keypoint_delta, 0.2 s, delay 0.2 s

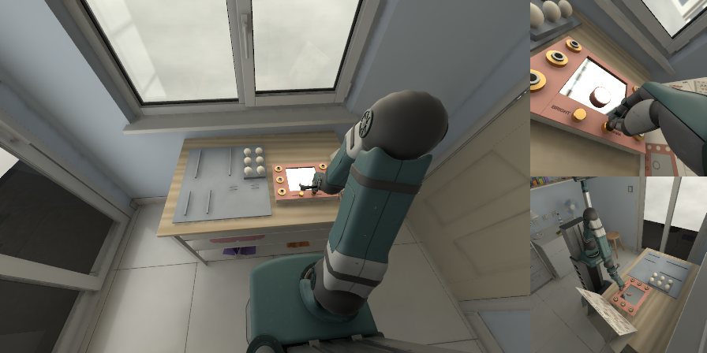R 230 696 467, 0 100 0, 20 0 98, 0, tips 15 46 123, 22 52 125, 4 49 124. Base. Head -5 52. Camera 1528, 0 79 62, 100 0 0

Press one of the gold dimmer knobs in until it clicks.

R500520499500499499500499499t501508497i498494498m499498500 B500500500
